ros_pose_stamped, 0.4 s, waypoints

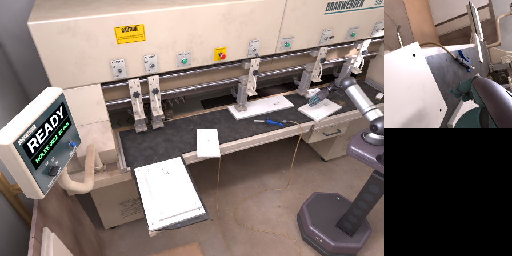R 585 -278 80, 49 7 -87, -6 100 5, 96, tips 15 -12 123, 21 104 125, 4 106 125, -13 107 122, -28 104 102. Base. Camera -101 1706 1327, 58 -51 -64, -66 -75 0
pose: {position: {x: 0.5852, y: -0.2784, z: 0.0799}, orientation: {x: -0.022, y: 0.966, z: 0.030, w: 0.255}}
gripper: {position: 0.0960}
thumb: {thumb_x: 0.0149, thumb_y: -0.0123, thumb_z: 0.1230}
index: {index_x: 0.0209, index_y: 0.1041, index_z: 0.1248}
middle: {middle_x: 0.0040, middle_y: 0.1065, middle_z: 0.1251}
ring: {ring_x: -0.0127, ring_y: 0.1071, ring_z: 0.1216}
little: {little_x: -0.0278, little_y: 0.1041, little_z: 0.1024}
base: {forward: 0.0000, left: 0.0000, turn_left: 0.000}

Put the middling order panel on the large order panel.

pose: {position: {x: 0.6412, y: -0.3314, z: 0.0752}, orientation: {x: 0.088, y: 0.966, z: -0.007, w: 0.243}}
thumb: {thumb_x: 0.0150, thumb_y: -0.0119, thumb_z: 0.1231}
index: {index_x: 0.0209, index_y: 0.1060, index_z: 0.1245}
middle: {middle_x: 0.0040, middle_y: 0.1062, middle_z: 0.1248}
ring: {ring_x: -0.0125, ring_y: 0.1063, ring_z: 0.1218}
little: {little_x: -0.0287, little_y: 0.1040, little_z: 0.1025}
base: {forward: -0.0001, left: 0.0000, turn_left: 0.000}
